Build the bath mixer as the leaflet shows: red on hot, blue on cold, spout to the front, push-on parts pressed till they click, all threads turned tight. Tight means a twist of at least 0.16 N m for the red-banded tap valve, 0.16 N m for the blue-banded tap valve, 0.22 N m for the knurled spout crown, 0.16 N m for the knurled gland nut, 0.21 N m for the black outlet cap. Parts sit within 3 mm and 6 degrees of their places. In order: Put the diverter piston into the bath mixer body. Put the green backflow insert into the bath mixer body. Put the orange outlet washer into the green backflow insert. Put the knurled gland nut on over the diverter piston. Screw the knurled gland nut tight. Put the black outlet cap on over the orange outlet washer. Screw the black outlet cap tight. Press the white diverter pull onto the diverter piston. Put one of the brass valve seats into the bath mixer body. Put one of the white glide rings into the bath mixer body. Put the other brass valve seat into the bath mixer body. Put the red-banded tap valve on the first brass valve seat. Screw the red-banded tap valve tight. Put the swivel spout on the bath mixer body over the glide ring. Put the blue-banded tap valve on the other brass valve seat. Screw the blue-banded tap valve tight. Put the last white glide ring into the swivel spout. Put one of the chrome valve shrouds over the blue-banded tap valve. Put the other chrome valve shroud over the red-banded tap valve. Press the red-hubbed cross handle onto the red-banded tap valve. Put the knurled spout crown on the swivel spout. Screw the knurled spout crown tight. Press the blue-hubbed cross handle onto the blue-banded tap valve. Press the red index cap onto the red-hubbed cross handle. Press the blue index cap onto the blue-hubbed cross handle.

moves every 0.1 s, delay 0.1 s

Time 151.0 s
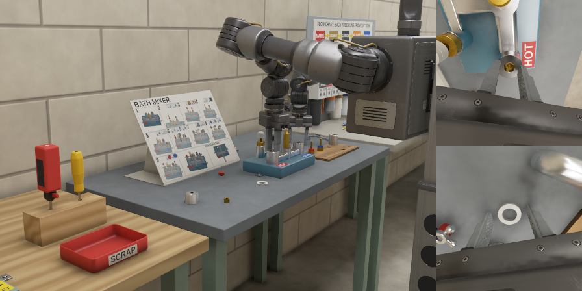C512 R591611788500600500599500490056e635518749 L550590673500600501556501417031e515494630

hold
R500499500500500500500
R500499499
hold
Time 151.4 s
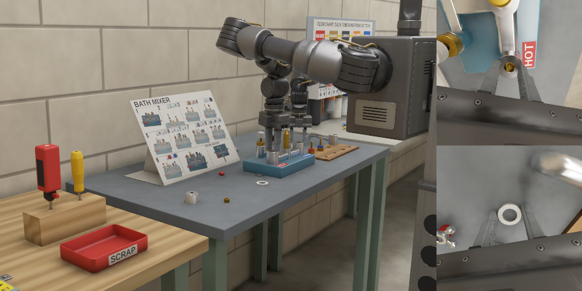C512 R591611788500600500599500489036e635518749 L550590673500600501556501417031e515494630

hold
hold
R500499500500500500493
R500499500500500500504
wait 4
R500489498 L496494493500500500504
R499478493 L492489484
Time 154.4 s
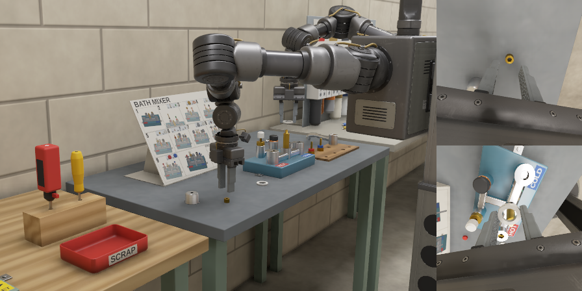C512 R566570697500600501599500489035e617480728 L508602597500600500556500417035e499505544

R495506481
R498510495
R500508501
hold
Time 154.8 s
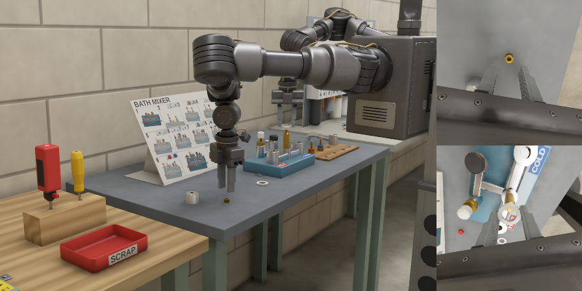C512 R564573690500600500599500489035e611482723 L508602597500600501556500417035e499505543

hold
hold
hold
hold
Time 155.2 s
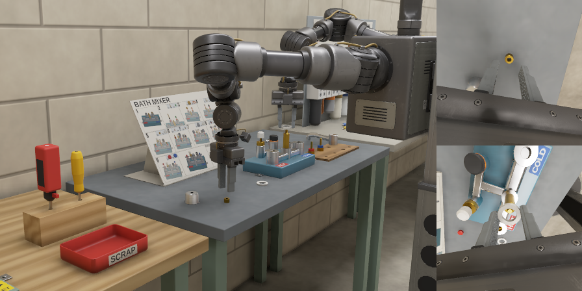C512 R564573690500600500599500489035e611482723 L508602597500600501556501417035e499505544

L500499501
L500499501
hold
hold
hold
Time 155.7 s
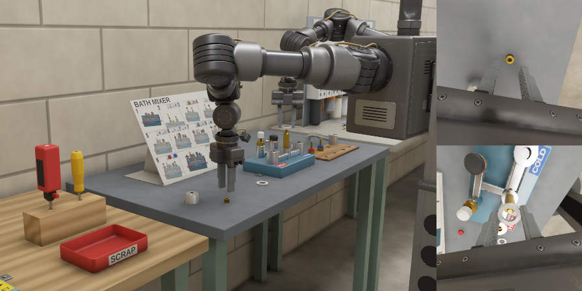C512 R564573690500600500599500489035e611482723 L508602597500600501556501417035e499505544

R501501500
R501503500
R501504500
R501504500
R500504500
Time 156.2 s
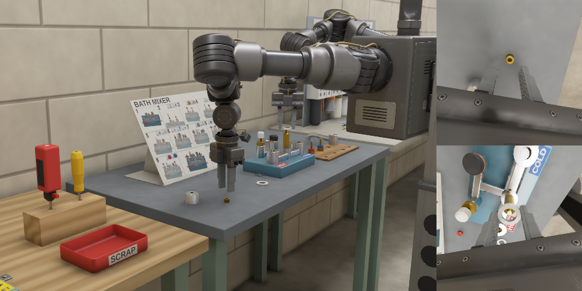C512 R564574690500600500599500489035e611483723 L508602597500600501556501417035e499505544

R500504500
R500504500
R501504500
R501503500
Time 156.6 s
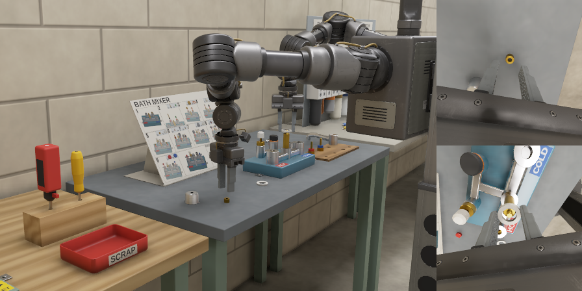C512 R564577690500600500599500489035e610485724 L508602597500600501556501417035e499505544

R500503500
R500503500
R500502500
R500501501
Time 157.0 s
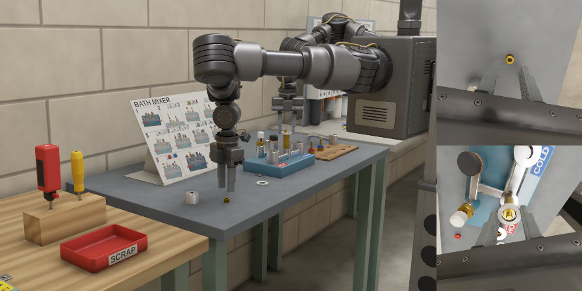C512 R564579690500600500599500489035e610486724 L508602597500600501556501417035e499505544

hold
hold
R501499500
hold
hold
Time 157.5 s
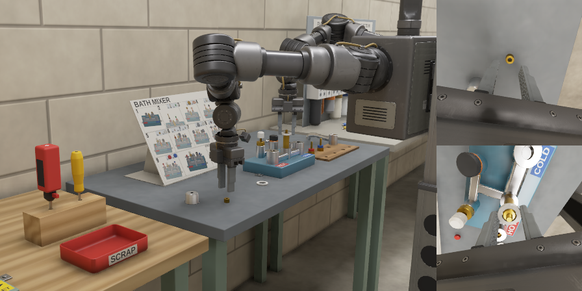C512 R564579690500600500599500489035e610487724 L508602597500600501556501417035e499505544

R500506500
R500514500
R500518500
R500517500e496511499
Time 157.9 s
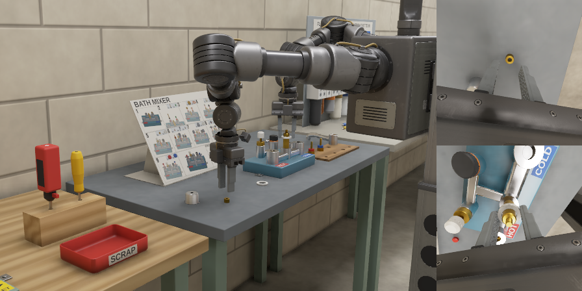C512 R564583690500600500599500489035e609489724 L508602597500600501556501417035e499505544

R500515500e497508499
R501512500
R500508499
R500504500
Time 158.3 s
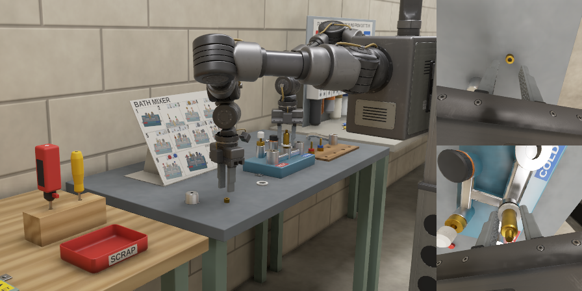C512 R564590690500600500599500489035e608494724 L508602597500600501556501417035e499505544

hold
R501500500500500500516
hold
hold
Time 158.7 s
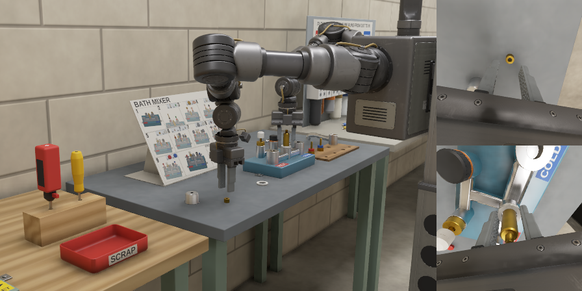C512 R564591690500600500599500489041e608495724 L508602597500600501556501417035e499505544

R500499500
hold
hold
L502509501
L503519501
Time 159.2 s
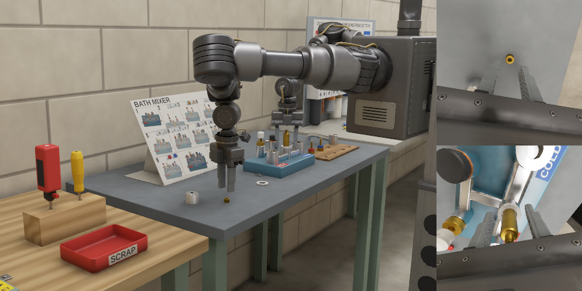C512 R564591690500600500599500489051e608495724 L508602598500600501556501417035e499505544

L501519501e498516503
L500513500
L500507499
hold
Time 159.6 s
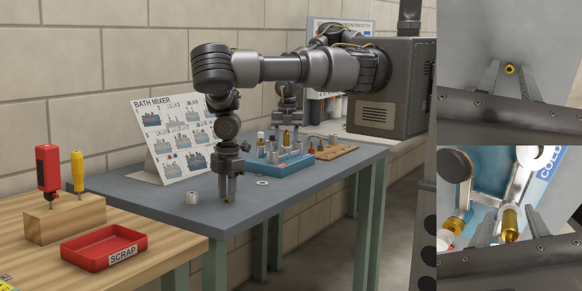C512 R564591690500600500599500489051e608495724 L509610598500600500556500417035e498511545

hold
L501498501500500500475
hold
L500499500
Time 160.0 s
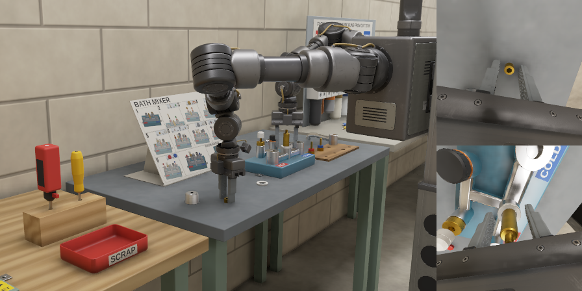C512 R564591690500600500599500489051e608495724 L509610598500600501556500417025e498511546

hold
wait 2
L500499500500500500493
R500497500 L500497500
R500485500 L501488501
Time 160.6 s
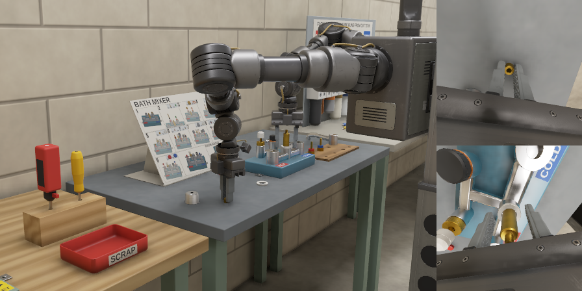C512 R564591690500600500599500489051e608495724 L509610598500600501556500417015e498511546

R500472500 L504476505
R501461500 L511466516
R503458503500499500492 L518462527
R513468518500494500500 L524465535
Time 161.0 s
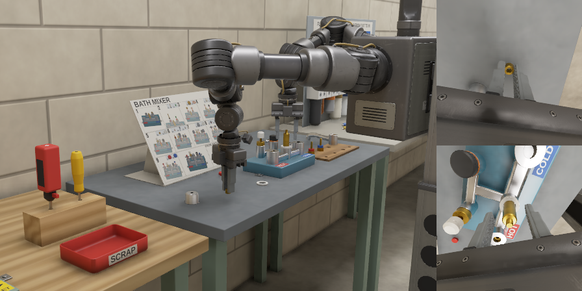C512 R564581690500600501599500489051e610488724 L511601601500600501556501417015e498507547

R525484534500488500500e530482525 L528471539
R531494543500485500500 L531475541
R533499546500484500500 L534477541e500476558
R533502544500484499500 L535481540e504477559
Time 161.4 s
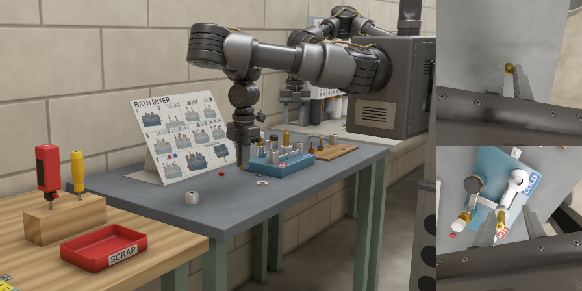C512 R573572702500600501600500504043e622480733 L523588617500600501556501417015e496497567

R532502544500484499500 L534483540
R532504544500484500500 L534485540
R533505545500484500500 L536486542
R533506544500484500500e539502519 L536487542
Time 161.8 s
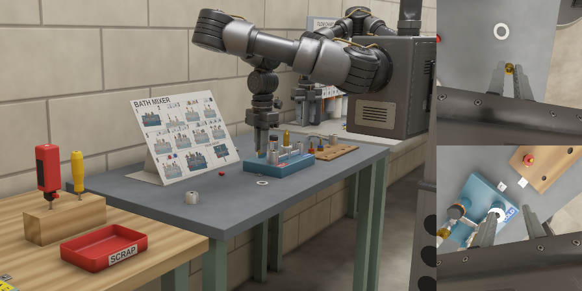C512 R589574724500600500595500531043e644481747 L540580636500600500556501417015e501487600

R533506544500484499500e538501516 L535488542
R532506543500484500500e539504515 L534490543
R531507543500484500500e537506513 L532491543
R532509544501484500500e535507511 L531492545
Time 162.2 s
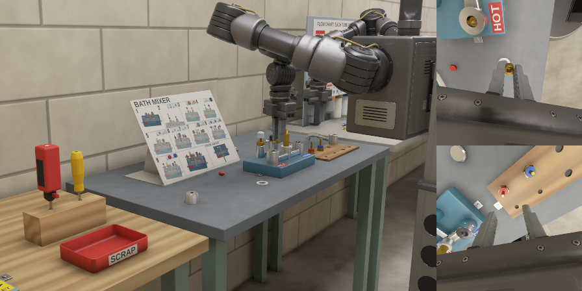C512 R602577740500600500586500550043e657481752 L553576652500600500556500417015e510483617

R532511544501484500500e535514511 L530494547
R531513543500484500500e534520511 L528495548
R530515540500485499500 L525497549
R523516530501487500500 L521499551
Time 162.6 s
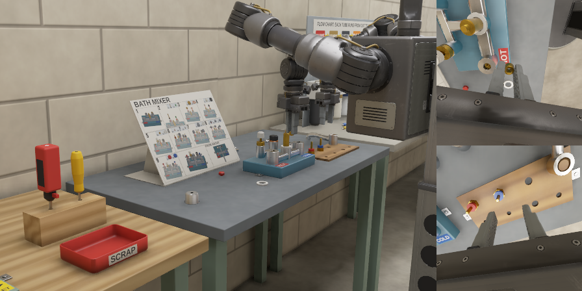C512 R616582759500600500572500570043e672487757 L567574672500600500556500417015e524482635

R514515518501491500500 L518502551
R506508509501495500500e504509502 L514505551e536506530
R502502503e502506501 L510510550e538509529
L506516542
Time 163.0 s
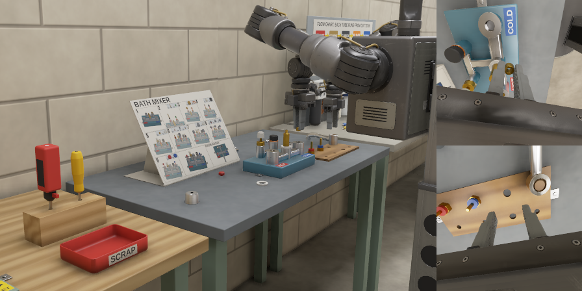C512 R624588768500600501561500579043e678492759 L576575694500600500556500417015e540484650

L502521530
L500520515
L498517505
L498509500
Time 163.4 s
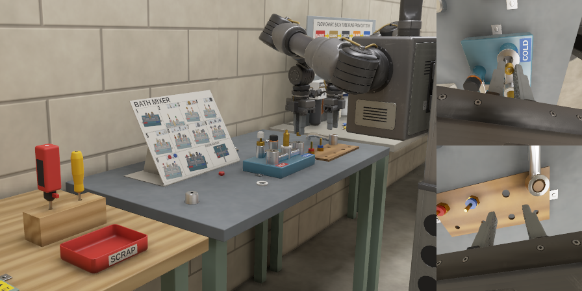C512 R624589769500600501561500579043e679493759 L579584708500600500556500417015e550493658

hold
hold
hold
hold
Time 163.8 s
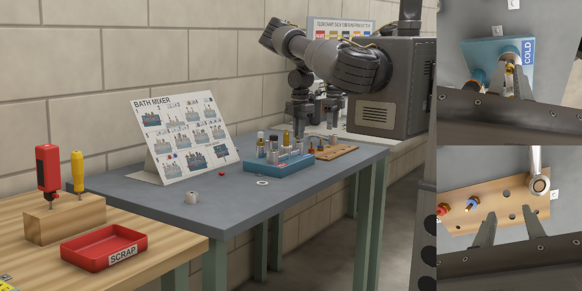C512 R624588769500600501561500579043e678493759 L578586708500600501556501417015e550493658

L499499499
L499499498
hold
hold
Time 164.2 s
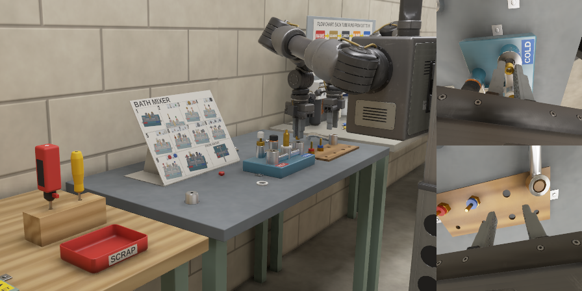C512 R624588769500600501561500579043e678493759 L578586708500600501556501417015e550493658

hold
L500499500
L501500501
L502502501
L501504500
L500504500
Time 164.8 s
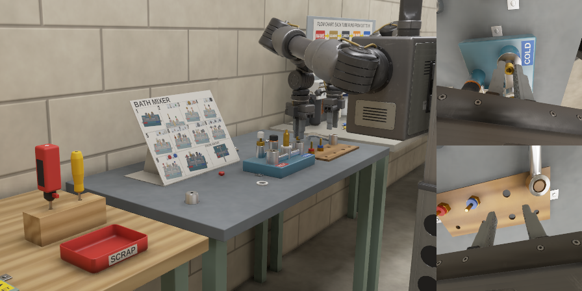C512 R624588769500600501561500579043e678493759 L578587708500600501556500417015e550494658

L500503500
L500502500
L500502500
L500502500
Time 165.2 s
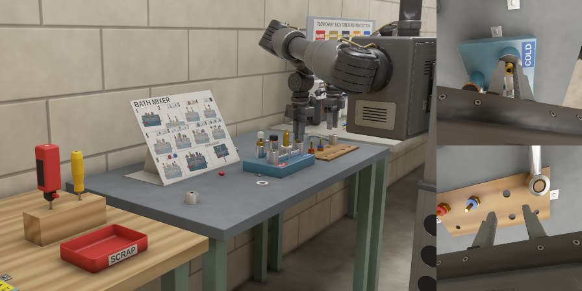C512 R624588769500600501561500579043e678493759 L578589708500600501556500417015e550495658

L500502500
hold
hold
L500499499
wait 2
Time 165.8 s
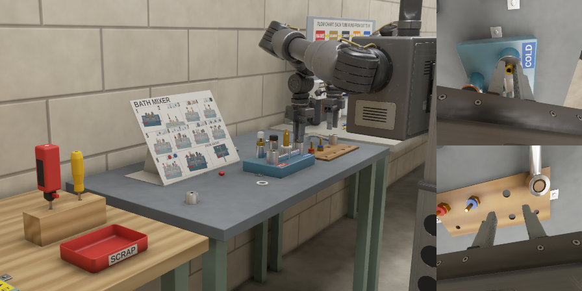C512 R624588769500600501561500579043e678493759 L578590708500600501556501417015e550496659

R494495493500493500500 L500499500500500500515
R488491486500487500500
R485489482500483499500
R484490480500482499500 L499498498500500500528
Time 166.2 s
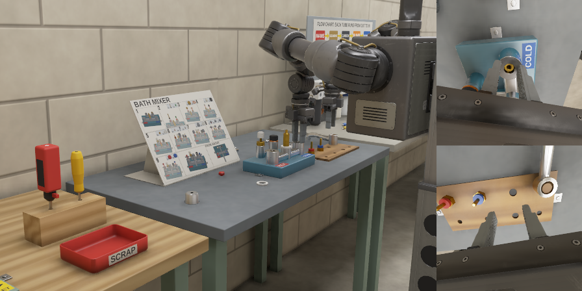C512 R621586765500600501551499586043e677491758 L579590708500600501556500417030e550496659

R483492479499481500500 L495493493
R483494480499481500500 L490488486
R482495480500481500500 L481488475
R482495479500482500500 L472491465
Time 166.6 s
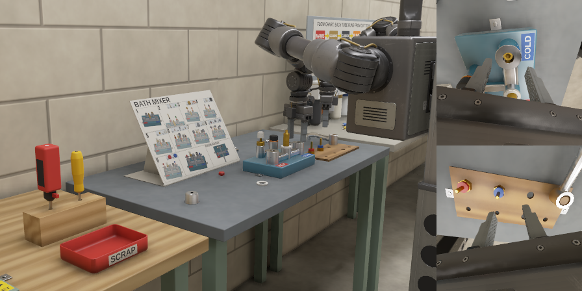C512 R613584756500600500524500597043e669488757 L575587704500600501556501417056e547494656

R482496478500482500500 L466494460
R482498479500482500500e480493494 L464495460
R483500479500481500500 L463496461
R484500480500482500500 L464497461
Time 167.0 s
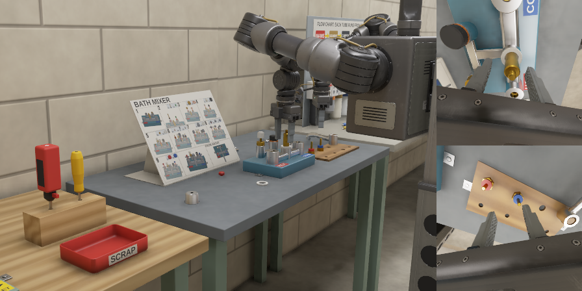C512 R605583747500600501496499600043e661486755 L560585688500600501556501417056e529490644

R483503480500482500500 L463498461
R484506481500482500500 L462498461
R488511486500485500500 L463498462
R493514492499490500500 L463498462e476496457
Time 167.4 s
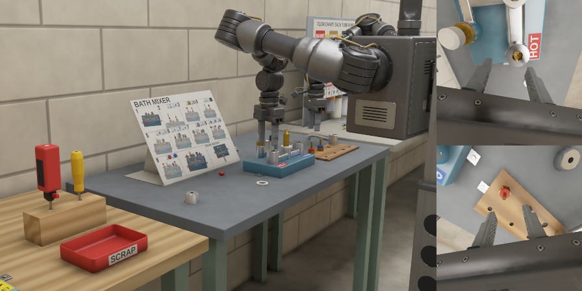C512 R598585739500600501469499595043e651486752 L544584671500600501556501417056e514488627

R497509497499495500500 L465499461e479496456
R500503499 L466499460e480498453
L467499458e483500453
L468500456
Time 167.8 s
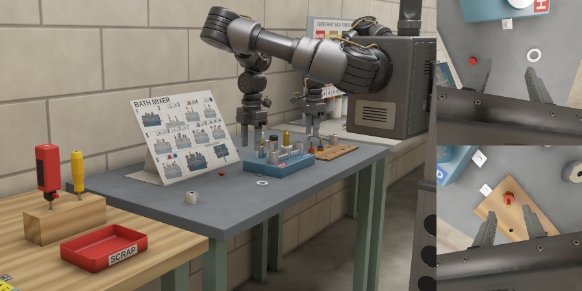C512 R597589738500600500463500593043e648489752 L526584652500600501556501417056e502487602

L471501455
L473501454
L477501453
L480502452
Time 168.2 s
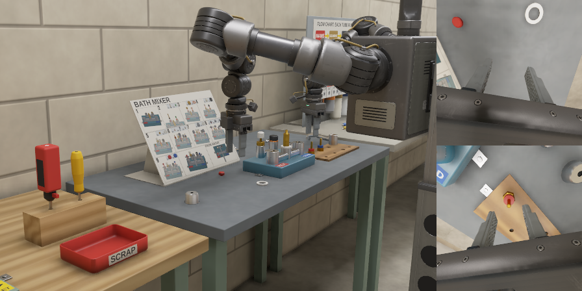C512 R597589738500600500463500593043e648489752 L515585635500600501556501417056e498489585

L484503451e500506447
L487505452e503507449
L492506462e504508461
L496507473
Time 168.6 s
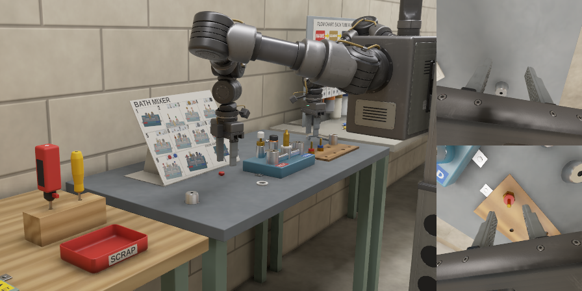C512 R597589738500600500463500593043e648489752 L508587614500600501556501417056e497492562

L499504486
hold
hold
hold
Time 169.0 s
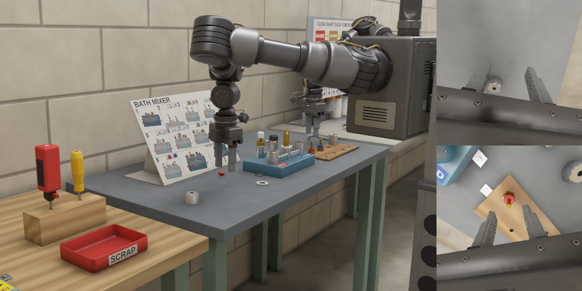C512 R597589738500600500463500593043e648489752 L507589609500600501556501417056e498495554

L500499500500499500500
hold
R501505500
R501515500
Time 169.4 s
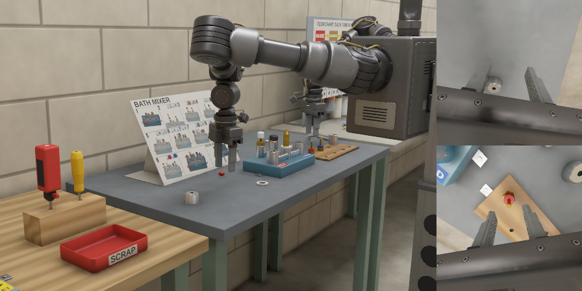C512 R597589738500600500463500593043e648489752 L507589609500600501556501417056e498495554

R500521500
R500521499
R500519500
R500517500
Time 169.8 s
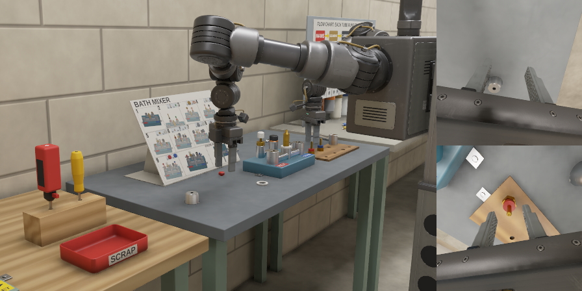C512 R597598738500600500463500593043e646494753 L507589609500600501556500417056e498495554

R500517500 L500498500
R500518500
R500515500e495507499
R500509500e498504500
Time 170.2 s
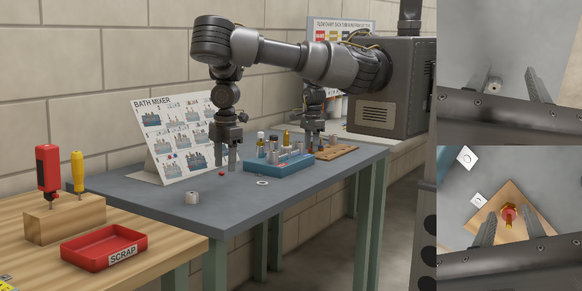C512 R597606738500600500463500593043e645501753 L507589609500600501556501417056e498495554

hold
R501500500
hold
R500499500501500500473
R500499500
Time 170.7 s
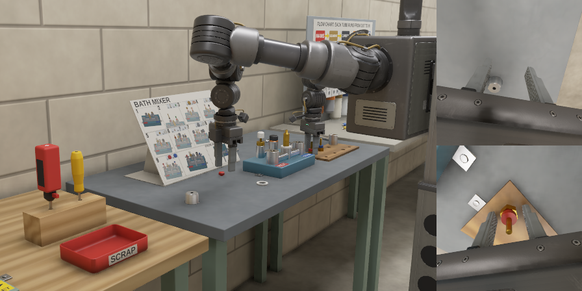C512 R597608738500600500463500593043e644502753 L507589609500600501556501417056e498495554

hold
hold
hold
hold
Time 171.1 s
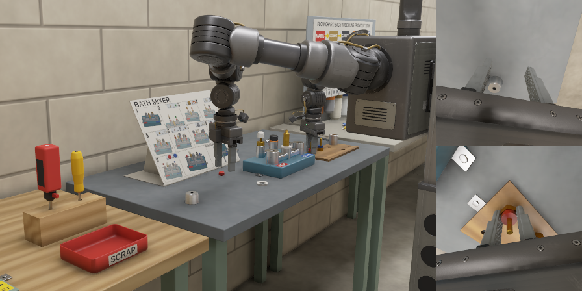C512 R597608738500600501463499593024e644502753 L507589609500600501556500417056e498495554

hold
R500499500500500500490
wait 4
R500488499500497500500
R498476497499494500500
R493468490499489500500
R488465483500484500500
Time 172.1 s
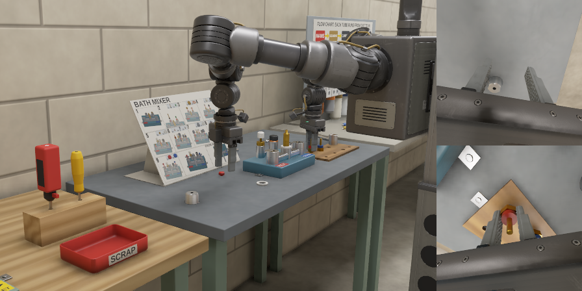C512 R596603737500600500459500591024e644498752 L507589609500600501556500417056e498495554

R482467478500482500500
R476471476500481500500
R473476475500481499500e474480479
R471479474500482499500e472482477
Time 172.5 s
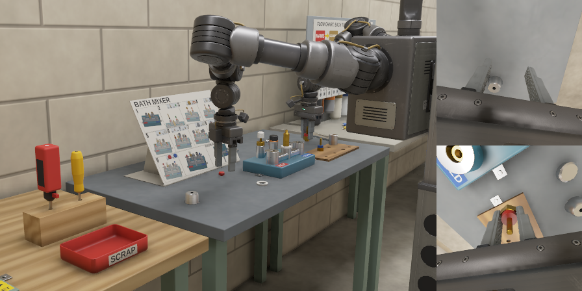C512 R587589727500600500434500575024e635486745 L507589609500600501556500417056e498495554

R470481473500482500500e472486476
R469483473500481500500e473488475
R469485473500481500500
R469487472500482501500
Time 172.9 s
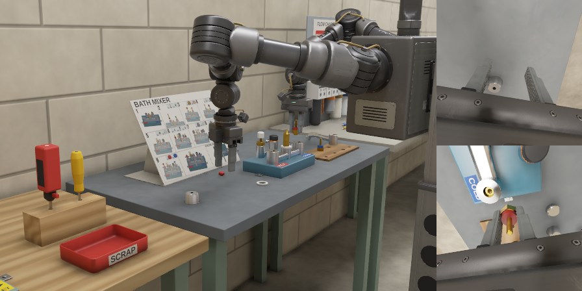C512 R574581716500600501416500554024e623481734 L507589609500600501556500417056e498495554

R469489471500482501500
R470489470500482500500
R473491468500482500500
R476493465500482500500
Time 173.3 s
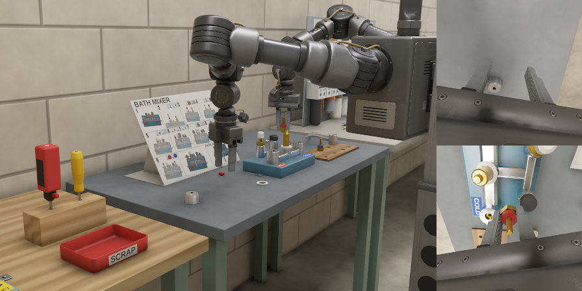C512 R562577705500600501405500532024e614479725 L507589609500600501556500417056e498495554

R480496462500481500500
R483498460500481500500
R488501459499482501500
R494505459499482500500
